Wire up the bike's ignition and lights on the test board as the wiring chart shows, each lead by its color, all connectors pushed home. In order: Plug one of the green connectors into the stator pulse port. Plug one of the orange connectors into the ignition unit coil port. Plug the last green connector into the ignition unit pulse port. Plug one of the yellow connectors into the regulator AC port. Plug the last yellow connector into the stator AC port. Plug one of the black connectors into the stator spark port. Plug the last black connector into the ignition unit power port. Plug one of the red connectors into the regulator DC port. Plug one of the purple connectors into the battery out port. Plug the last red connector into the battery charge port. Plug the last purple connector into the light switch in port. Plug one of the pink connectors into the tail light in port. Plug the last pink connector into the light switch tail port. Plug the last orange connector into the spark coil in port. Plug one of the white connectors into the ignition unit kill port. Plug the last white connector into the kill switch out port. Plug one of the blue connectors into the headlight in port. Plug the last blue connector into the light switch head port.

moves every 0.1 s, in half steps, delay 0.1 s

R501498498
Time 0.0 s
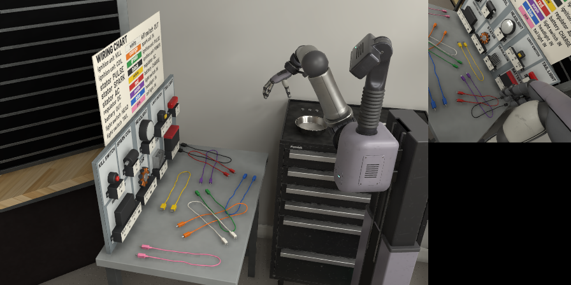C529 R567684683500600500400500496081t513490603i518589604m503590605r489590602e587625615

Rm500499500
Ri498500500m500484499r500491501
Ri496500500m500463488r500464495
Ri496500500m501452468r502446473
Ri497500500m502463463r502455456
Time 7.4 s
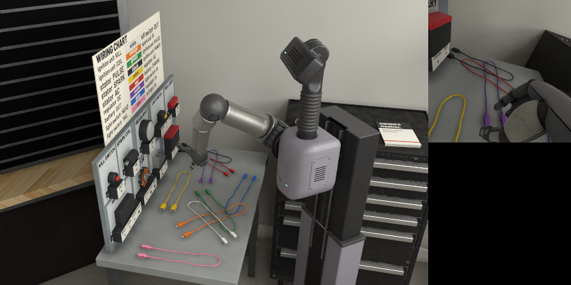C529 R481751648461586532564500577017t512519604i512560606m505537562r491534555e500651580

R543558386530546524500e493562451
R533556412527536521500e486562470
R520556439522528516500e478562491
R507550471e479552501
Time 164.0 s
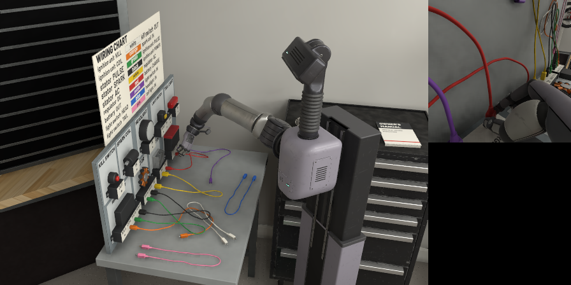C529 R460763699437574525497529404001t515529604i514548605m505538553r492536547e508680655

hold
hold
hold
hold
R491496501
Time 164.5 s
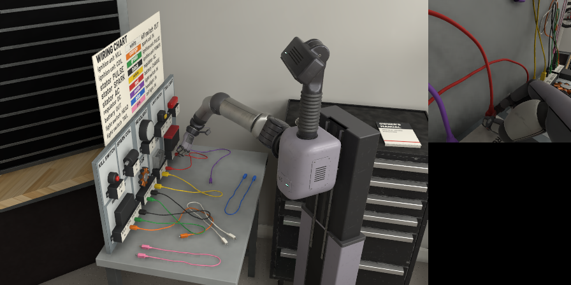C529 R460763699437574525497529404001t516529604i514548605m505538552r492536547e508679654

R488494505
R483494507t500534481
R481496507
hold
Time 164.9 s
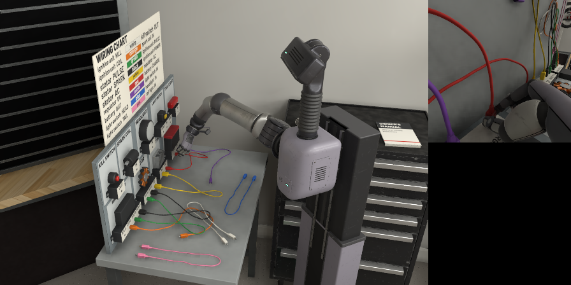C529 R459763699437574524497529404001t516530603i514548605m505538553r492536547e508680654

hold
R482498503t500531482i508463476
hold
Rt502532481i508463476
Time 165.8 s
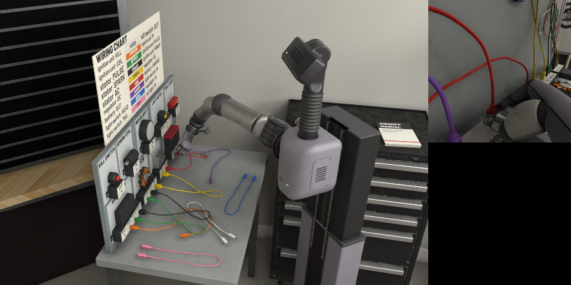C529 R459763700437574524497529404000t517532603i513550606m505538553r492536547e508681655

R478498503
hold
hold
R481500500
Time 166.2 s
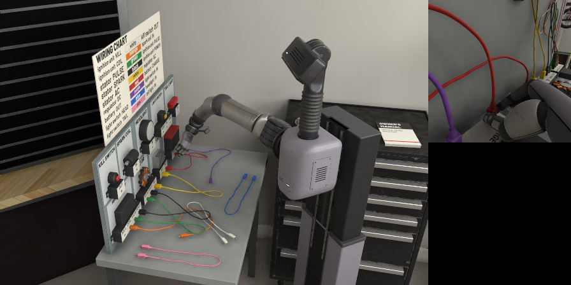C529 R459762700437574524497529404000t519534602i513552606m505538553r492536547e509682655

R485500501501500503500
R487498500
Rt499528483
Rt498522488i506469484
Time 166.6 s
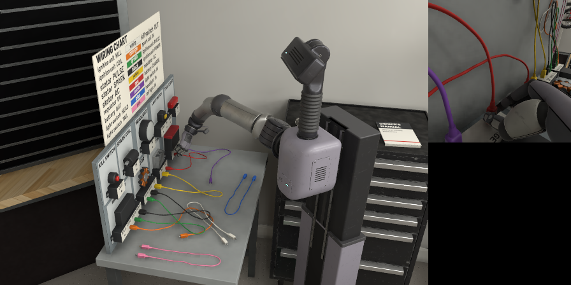C529 R458763700437574524497529404000t519534602i513552606m505538553r492536547e509682655

R492498498t499508497i502489497
R495498496t500499500i500501500
R500498494t499498500i499502500
R503496490t499497500i499503500
R517482487500498500500t499496500i499503499
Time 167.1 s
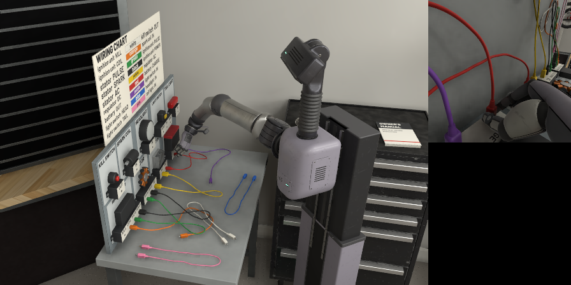C529 R457763700437573524497529404001t520532603i513554606m505538553r492536547e508681655

R529466482501494498500t496489501i500507499m500499504r500499504e485466481
R542460480499478489500t493487501i500505499m500499503
R552462477500458481500t494490502m500499507r500499504
R559474475501438471500t496496501m500499506r500499505
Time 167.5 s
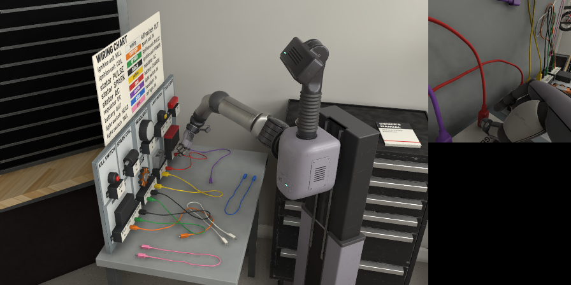C529 R461759698437574522501529404013t517523603i512559605m505537555r492535550e506677652

R564482472505422464500m500500505
R567492469508414461500i500499500m500500502
R568496465513410460500m500500502
R569504461519410462500r500500501
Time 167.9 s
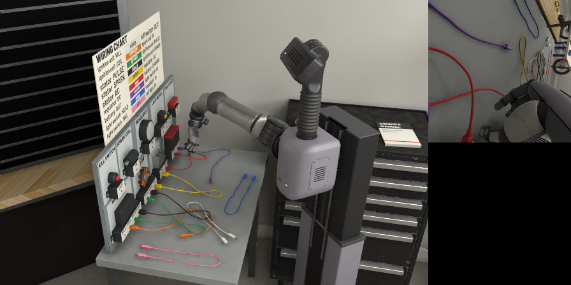C529 R471756693446584502541528413017t513519604i512561605m505536561r492534555e504677650

R570508459522410463500
R568512457528410465500e437492402
R568514457531408470500
R566518458533408475500
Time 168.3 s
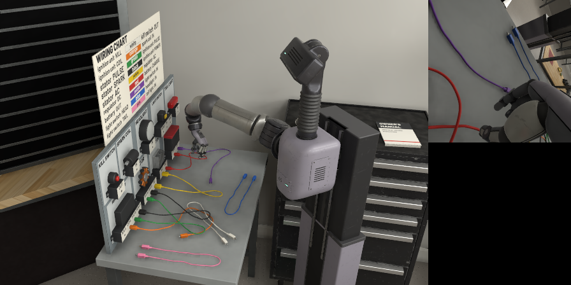C529 R482758687466594490581524447017t513519604i512560605m506536562r492534555e497675639

R562520459536406480500
R554518463537404484500
R546516467537402489500
R536512474533402494500
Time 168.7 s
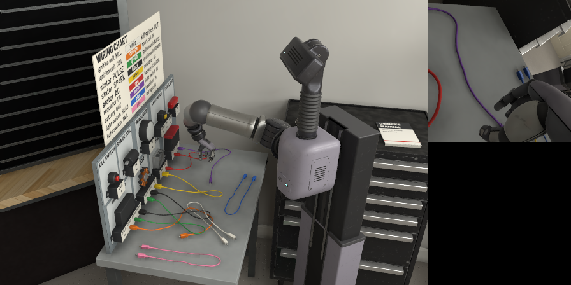C529 R492761681481598495598519497017t513519604i512560605m506536562r492534555e489673620

R526510479532402498500
R518508485530400503500
R512506489527400507500
R509502492526400510500
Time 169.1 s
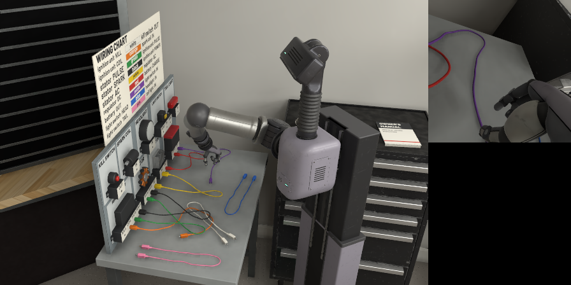C529 R497764678482598503585514551017t513519604i512560605m506536562r492534555e488668606

R506500496524400512500
R501500496522400516500e563430630
R497500495519400521500
R494500494514400523500e572478637
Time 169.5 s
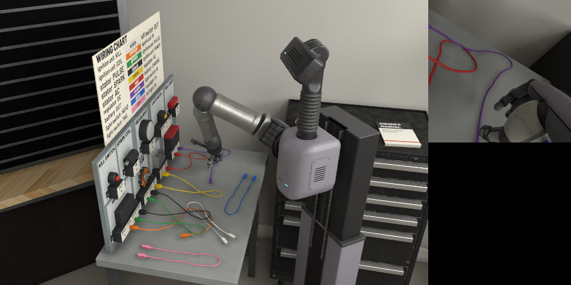C529 R498764678475597504544508589017t513519604i512560605m506536562r492534555e495656618

R492498493508398526500e571496626
R491496495503398528500e562512608
R491494495499398529500e555520591
R492492498495400528500
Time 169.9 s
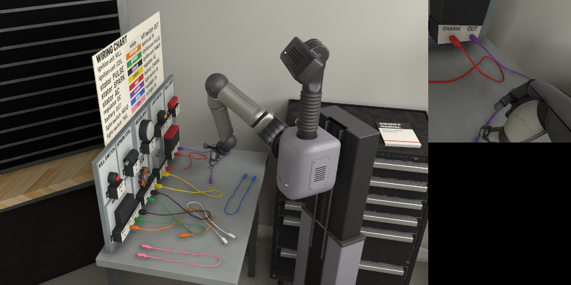C529 R496764677464593492489504599017t513519604i512560605m506536562r492534555e505653639

R497490497491400527500
R499492497488400525500
R501494496484400524500
R504498493479400520500
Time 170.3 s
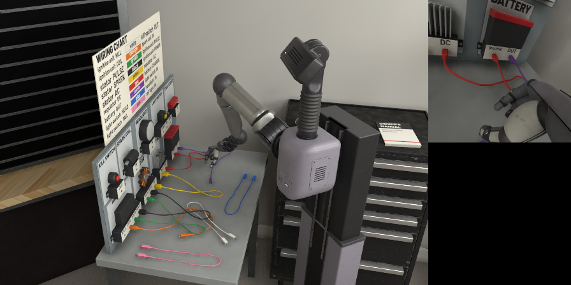C529 R494763676461586468438502579016t513519604i512560605m506536562r492534555e512658650

R507500492476402517500
R507504490475406513500
R506510487474414508500
R503516484477428505500
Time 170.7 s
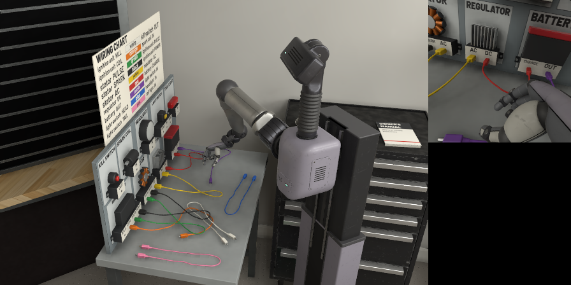C529 R495762674477577440407500536016t513519604i512560605m506536562r492534555e515668657

R501520484482442503500
R501522484489462501500
R501524484
R500518487498492499500
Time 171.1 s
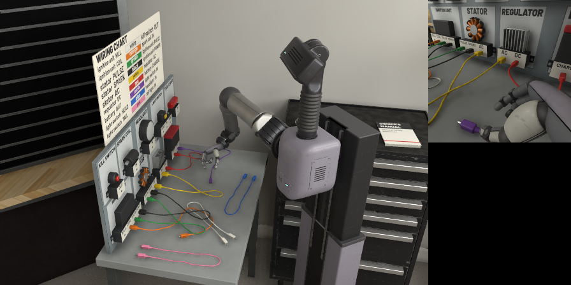C529 R496765672499569428400500501016t513519604i512560605m506536562r492534555e518677662

hold
hold
hold
hold
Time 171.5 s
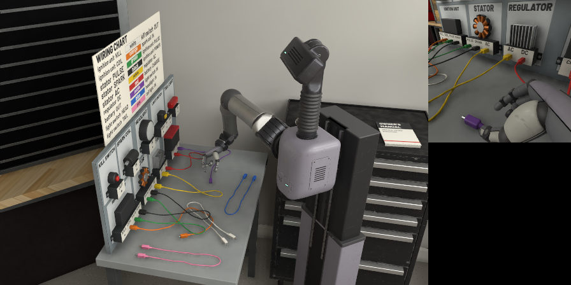C529 R496768670502568427400500497016t513519604i512560605m506536562r492534555e519679663

R501510484
R503522472500502500500
R504530461
R502532461
R502526467
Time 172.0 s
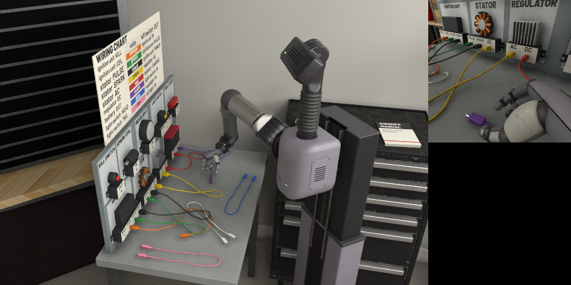C529 R497770667501568427400500498016t513519604i512560605m506536562r492534555e519680663

R500520475
hold
hold
hold
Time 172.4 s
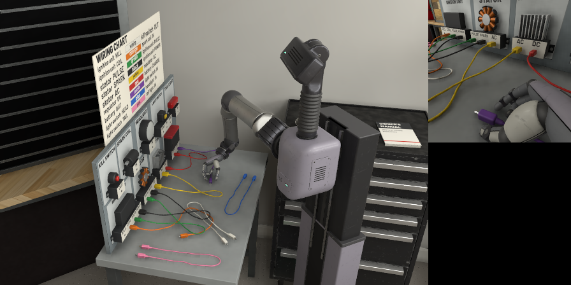C529 R497774663501568427400500498016t513519604i512560605m506536562r492534555e519681663

hold
Rt500504500i500496500
R501500496t500505500
Ri500495500
Rt500504500i500495500
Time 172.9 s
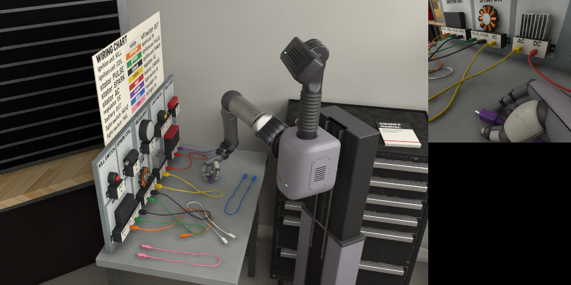C529 R497774663501568427400500498013t513521604i513557605m506536562r492534555e520681663

R501500498t500504500i500495500
Rt500504500i501495500
Rt500504500i501495500
Rt500504500i501495500
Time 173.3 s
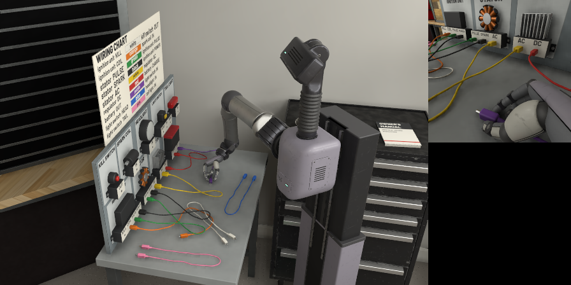C529 R497775663501568427400500498005t513526604i513552605m506536562r492534555e520681663

Rt500501500i500499500
Rt500507498i501494498m500501499r500500499
Rt501513495i502487495m500500497r500500497
Rt501514495i502486495
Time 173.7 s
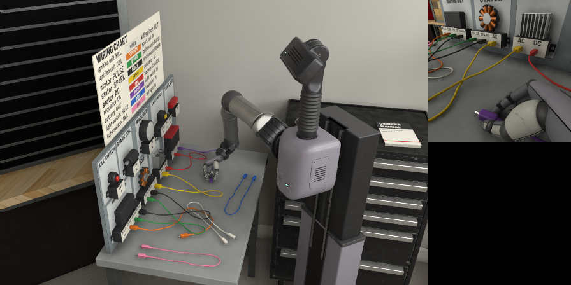C529 R497775663501568427400500498003t513527605i513550606m506536562r492534555e520681663

Rt500508497i501492497m500500497
Rt500507498m500500497r500500498
Rr500500498
Rm500500497r500500498
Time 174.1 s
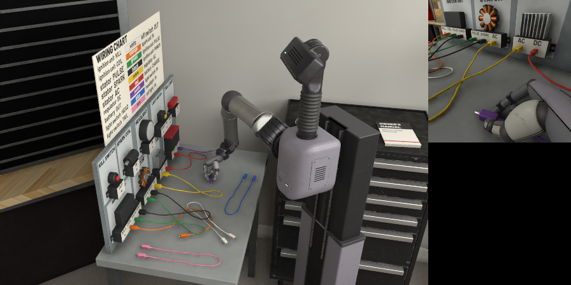C529 R497775663501568427400500498002t513528604i513549605m506537559r492534552e520681663

hold
Rt501508498m500500497r500500498
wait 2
Rm500501498r500501498
hold
